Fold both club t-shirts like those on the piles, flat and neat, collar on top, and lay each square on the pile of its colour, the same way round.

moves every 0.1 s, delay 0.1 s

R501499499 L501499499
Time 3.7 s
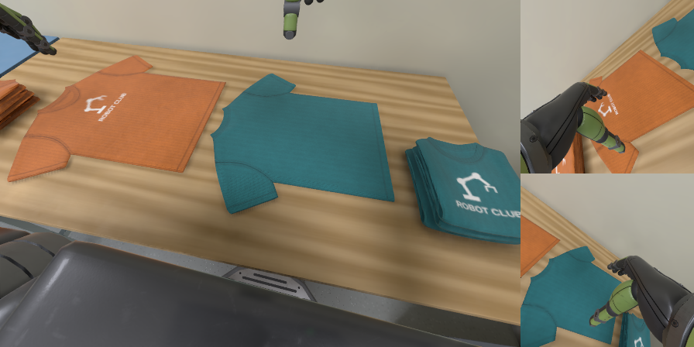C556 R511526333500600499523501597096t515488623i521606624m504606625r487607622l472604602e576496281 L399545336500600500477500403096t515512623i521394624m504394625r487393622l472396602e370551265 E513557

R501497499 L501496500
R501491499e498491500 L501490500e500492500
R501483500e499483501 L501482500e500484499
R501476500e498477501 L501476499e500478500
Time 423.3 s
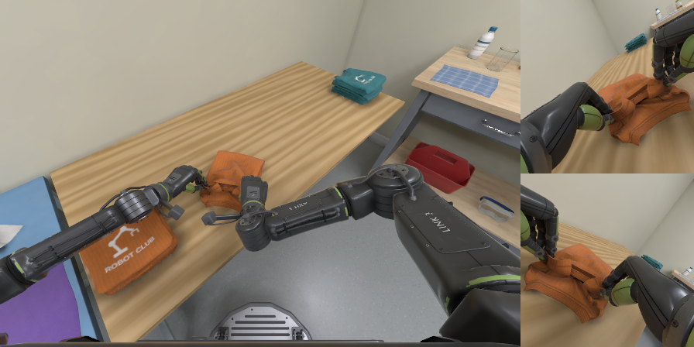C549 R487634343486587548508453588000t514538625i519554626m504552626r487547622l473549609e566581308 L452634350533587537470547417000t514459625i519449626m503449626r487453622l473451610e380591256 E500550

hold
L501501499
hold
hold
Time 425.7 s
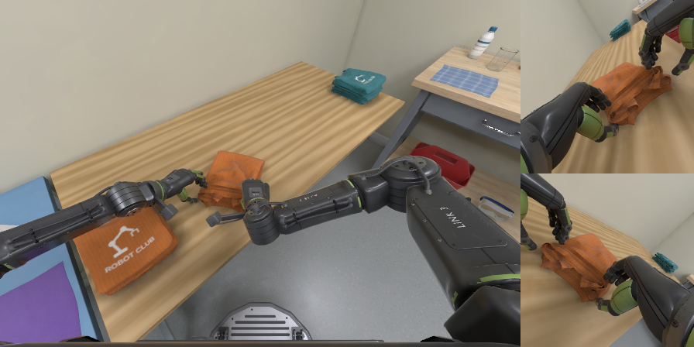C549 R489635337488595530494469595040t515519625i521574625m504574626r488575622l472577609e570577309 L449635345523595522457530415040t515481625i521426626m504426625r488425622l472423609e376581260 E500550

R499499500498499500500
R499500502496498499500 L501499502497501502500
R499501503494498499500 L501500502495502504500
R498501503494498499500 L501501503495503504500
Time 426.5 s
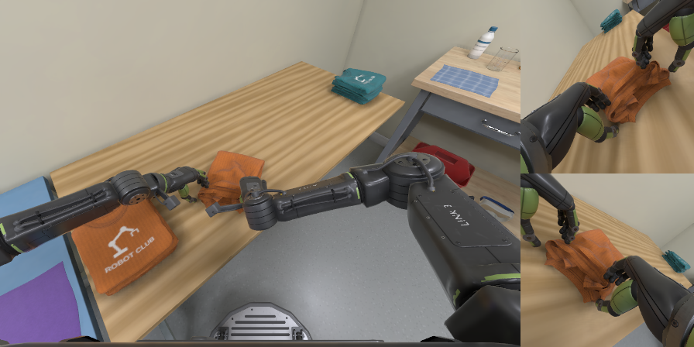C549 R487637338489598518489481598044t515517625i521576625m504576626r488577622l472579609e570575310 L448637347517598512452519415044t515483625i521424626m504424625r488423622l472421609e378579266 E500550

R501508499 L502508500
R501504499
hold
hold
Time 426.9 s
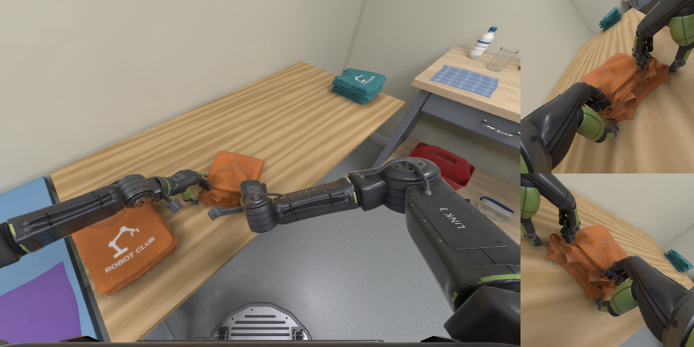C549 R487641339489598518489481597044t515517625i521576625m504576626r488577622l472579609e570577309 L449641347517598512452519415044t515482625i521424626m504424625r488423622l472421609e378580267 E500550

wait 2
Lt501501499m500499500
hold
R501500500t500506500i500496500m500494500r500495500l500495500 L501500499t500494500i500506500m500504501r500505500l500505500
R501501501 L501500500t500495500m500504500
R501502502i500496500r500495500l500495500 L502500501i500506499m500505500r500505500l500505500
Rt500505500i500496501m500494500r500495500l500495500 L502500501t500496500i500507500m500506500r500505500l500505500
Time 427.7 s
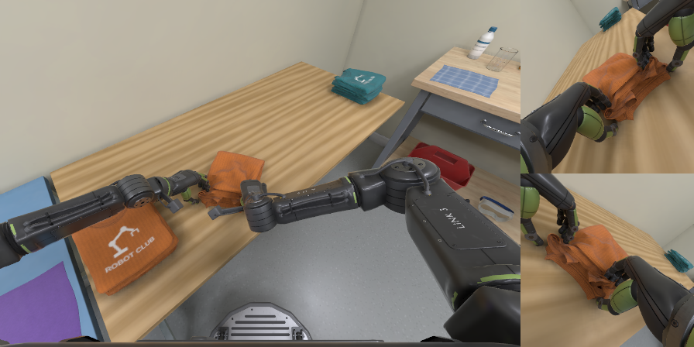C549 R487642339489598518489481598036t515522625i521573625m504571626r488573622l472574609e570578309 L449641347517598513452520415036t515478624i521429626m504426625r488427622l472426609e378580267 E500550

R500501501t500505500i500496501m500494500r500495500l500495500 L502500501i500506500m500505500r500505500l500505500
R500501502i500495500m500494500r500495500l500495500 L502500501t500497500m500505500r500505500l500505500
R500501502t500505500i500493500m500494500r500495500l501495500 L501501501t500496500i500506500m500505500r500505500l500505500
R501501501t499505499i500493499m500494499r500495500l501495500 L501501501i500506500m500505500r500505500l500505500
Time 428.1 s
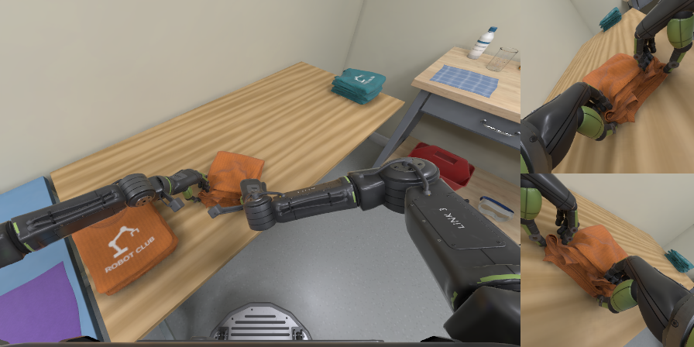C549 R487642340489598518489481598026t516526625i521569626m504566626r488567622l472569609e570578309 L449641348517598513452520415027t515475624i521434626m504431625r488433622l472432609e379580268 E500550

R501501501t499505500i500493500m500494500r500495500l500495500 L502501500t500496500i500507500m500505500r500505500l500505500
R501501501t500505500i500493500m500494500r500495500l500495500 L502501500t500496500i500507499m500505500r500505500l500505500
R500501501i500494500m500494500r500495500l500495500 L501501500t500496500i500508499m500505500r500505500l500505500
Rt500506499i500492499m500493499r500495500l500495500 L501501500t500496500i500507499m500505500r500505500l501505500
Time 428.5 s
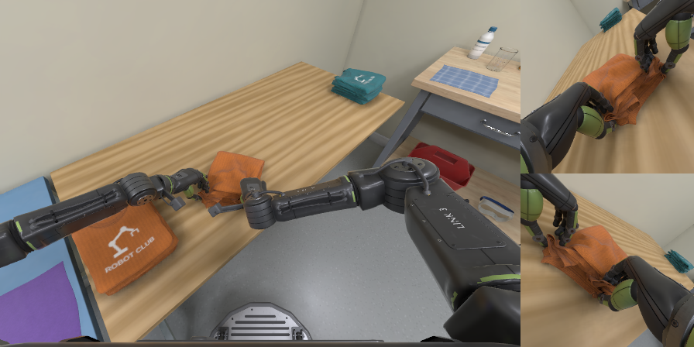C549 R487642341489598518489480597016t515530625i521562626m504560626r488561622l472562609e570578309 L450641349518598513452520415017t515471624i521441626m504436625r488439622l472438609e379581269 E500550

R501501500t500507499i500491499m500493499r500495500l500495500 L502501500t500496500i500506500m500506500r500505500l501505500
R501501501m500493499r500495500l500495500 L502502501t500495500i500506500m500506500r500505500l500505500
R501502501t500506499i499492499m500493499r500495500l500495500 Lt500495500i500506499m500506500r500505500l500505500
R501502500t500502499i499497499m500493499r500495500l500495500 L501502500t500494499i500507498m500500499r500505500l500505500
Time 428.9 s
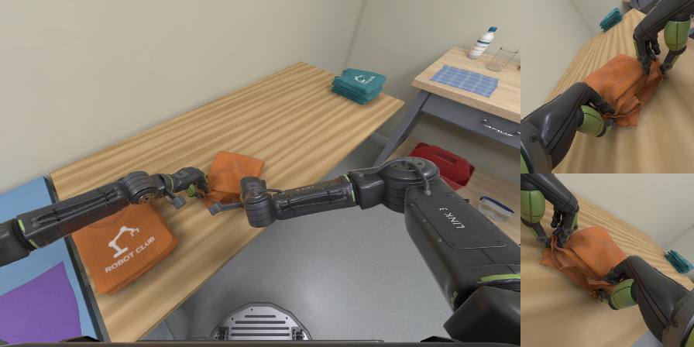C549 R487641342489598519489480597009t515532625i522557627m503555626r488555622l472556609e570577309 L450641350518598513452520415010t515468625i521447626m504440626r488446622l472444609e380581269 E500550

R501502500t500509498i499494498m501496498r500493500l500494500 L501502500t500492499r500505500l500505500
Rt501518495i499489496m501495497 Lt500489497i499506498m500504499r500504500l500504500
Rt502527491i499485495m501493496 Lt501481493i498510496m500507498
Rt502527490i499485494 Lt502475490i498514494m500509498
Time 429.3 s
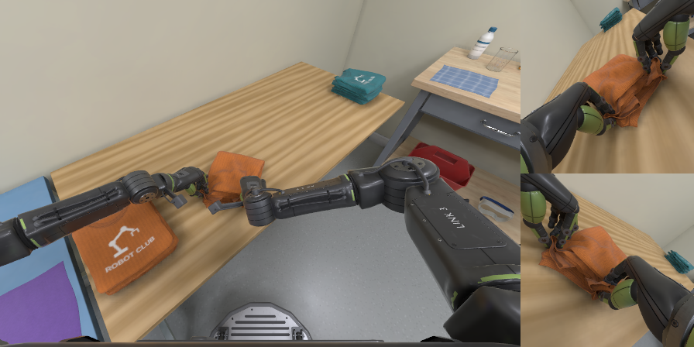C549 R487641343489598518489480597006t515533625i521554626m504554626r487548622l472550609e570577309 L450641351518598513452520415006t515466625i522449626m504441625r488451622l472450609e380581270 E500550

Rm501491496 L500502499499500501500r500501500
Ri499485494 Li498515494
Ll500501500
Lt502478491i496515493m501507497r500501500
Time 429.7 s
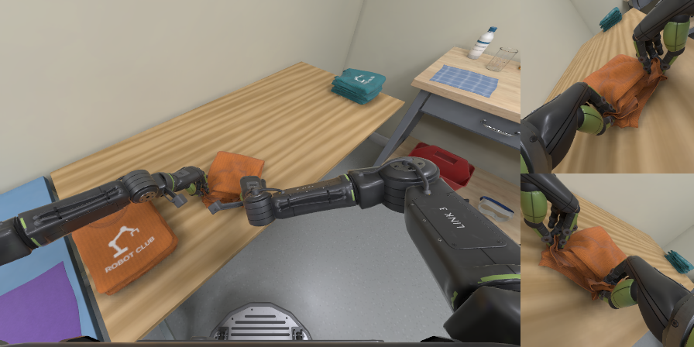C549 R487641343489598518489480597005t515534625i521554626m504554626r488547622l472549609e569577309 L450641351517598512452519415001t515462624i523449626m504444625r488452622l472450609e380581270 E500550

Rt502526490 Li497515493
R501501499e498496502 L500501499
R501498499i498485494e499495502 L500498499
R501493500 L500493499t503480492i494514494
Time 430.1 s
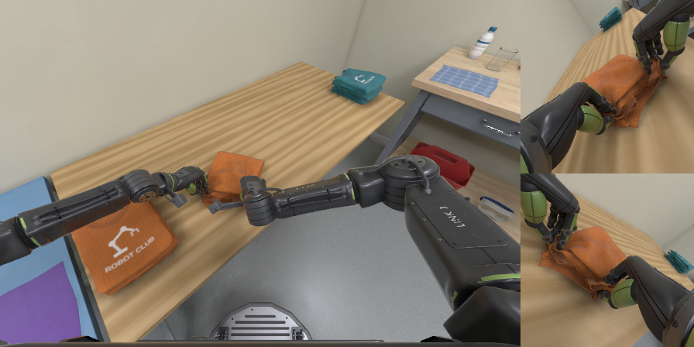C549 R487641343489598518489480597004t516535625i522554626m504554626r488547622l472549609e569576310 L450641351517598512452519415000t514460623i525450626m504445624r488453622l472451609e380581270 E500550

R501487500 L501487500m500505498
R501482501 L501482501
R502481501 L501480501i500517493
R502483501 L501483501
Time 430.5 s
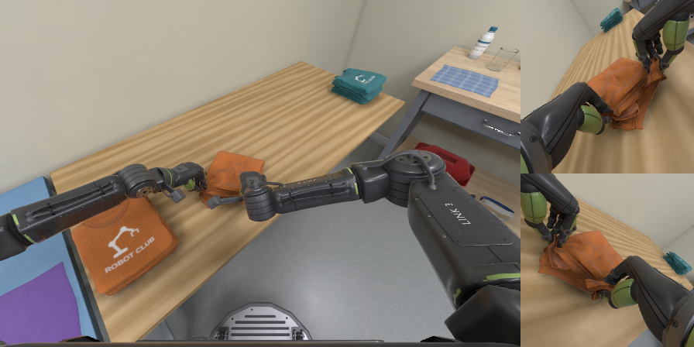C549 R487636343489598518489481598004t515535625i521554626m504554626r488547622l472549609e570574310 L450636351517598512452519415000t509459623i518448626m504446624r488453622l472451609e380579270 E500550

R501488500 L502488500
R501492500 L502492500
L501496500
hold
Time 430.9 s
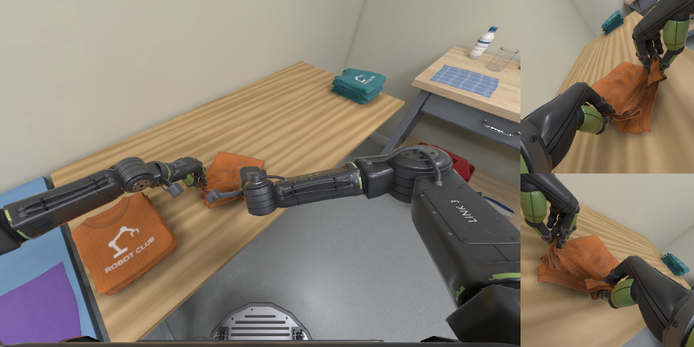C549 R487631344489598518489481598004t515535625i521554626m504554626r488547622l472549609e571571311 L451631351517598512452519415000t512459623i522449626m504446624r488453622l472451609e379577270 E500550

hold
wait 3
L501502498503499499500
L500505498506498497500
L500508497509498496500
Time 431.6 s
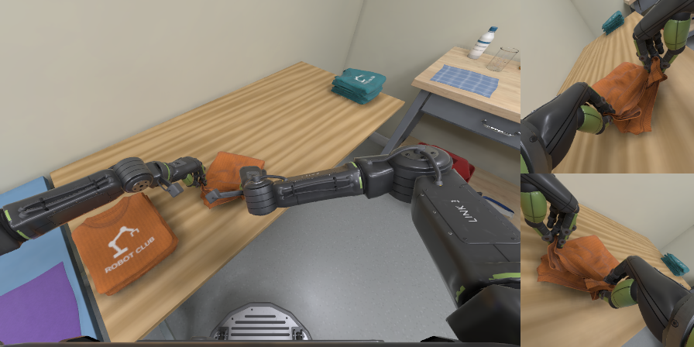C549 R487632344489598518489481598004t515535625i521554626m504554626r488547622l472549609e571571311 L451632351517598513452520415000t512459623i523449626m504446624r488453622l472451609e379577270 E500550

L500509496511497495500
L500508496510497495500
L500506497508498496500
hold
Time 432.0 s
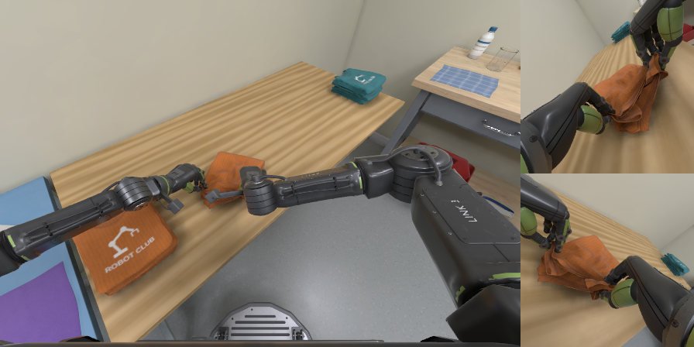C549 R487631344489598518489481597004t515535625i521554626m504554626r488547622l472549609e571571311 L450636351523593527457535417000t512459623i523449626m504446624r488453622l472451609e378583263 E500550

hold
hold
hold
hold
Lt505481492
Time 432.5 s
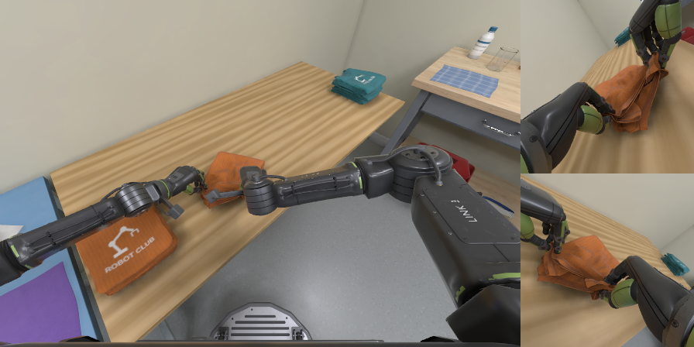C549 R487632344489598518489481598004t515535625i521554626m504554626r488547622l472549609e571571311 L450636351524592531458539418000t512459623i523449626m504446624r488453622l472451609e379585261 E500550

L501499498t504491496i498506497m500498500r499493501l498493501
Lt503509501i499488501m500487501r499481501l498482502
Lt503522501i500476500m500478501r499473500l500475500
Lt504526501i499476499r500480500
Lt501519501m500488500r501492499l502487498
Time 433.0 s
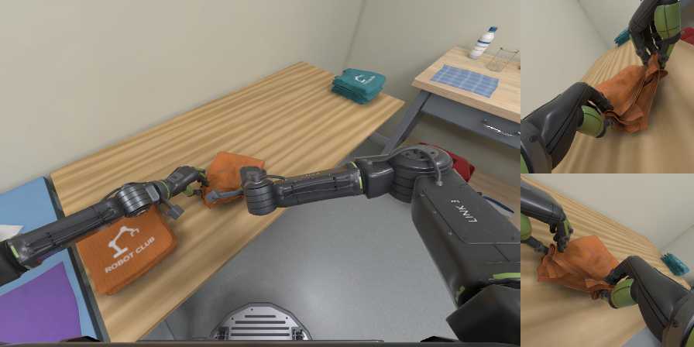C549 R487632344489598518489481598004t515535625i521554626m504554626r488547622l472549609e571571311 L450637351524592531458539418025t515472624i522434626m504430625r487432623l471431611e379585261 E500550

Lt500507500m500496500r501494499l501492499
hold
hold
hold
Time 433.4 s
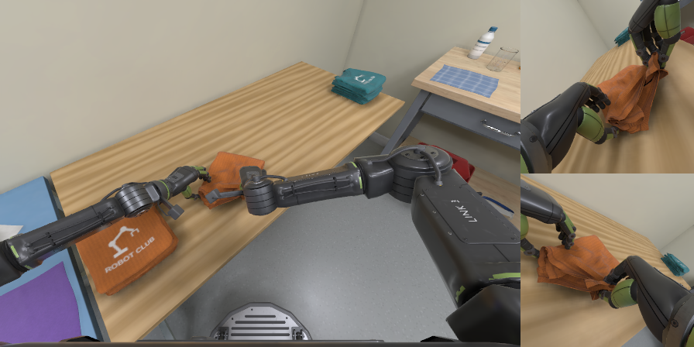C549 R487632344489598518489481597004t515535625i521554626m504554626r488547622l472549609e571571311 L450637351524592531458539418046t515484624i521423625m504423625r488424622l472421609e379585261 E500550

hold
L501498498
L501498497
L501498496
L501498496
L500498496
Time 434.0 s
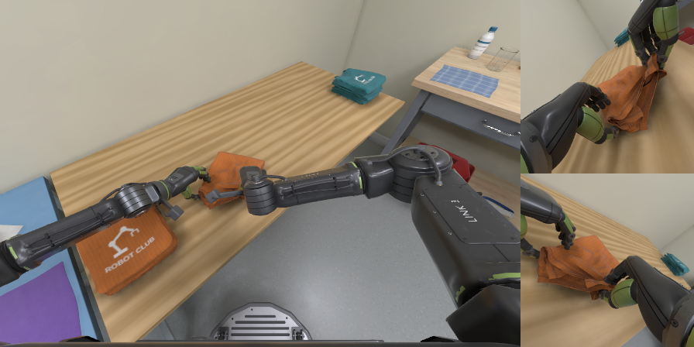C549 R487632344489598518489481597004t515535625i521554626m504554626r488547622l472549609e571571311 L451636350524592531458539418046t515484624i521423625m504423625r488423622l472420609e378585261 E500550

L500498496
L501498496
L502498497
L501498497
